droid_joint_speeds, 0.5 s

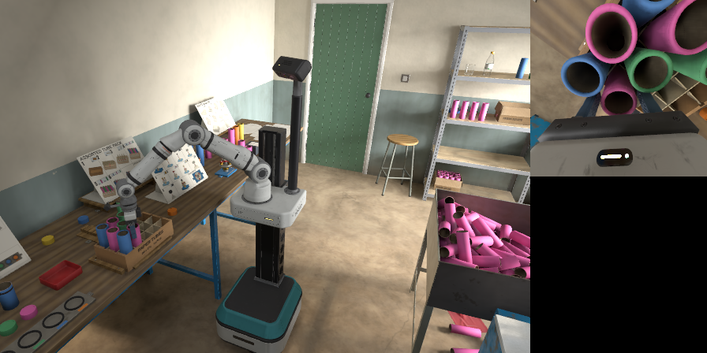R joints 40 48 82 0 51 6, 538 -407 150, -1 0 -100, -72 -69 0, 66. Torso joints 590. Base. Camera 1499 637 1057, -83 -34 -43, -39 92 1

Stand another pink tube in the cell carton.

[0.03, -0.17, -0.03, 0.00, 0.21, -0.04, 0.31, 0.000, 0.000, 0.000, 0.000]
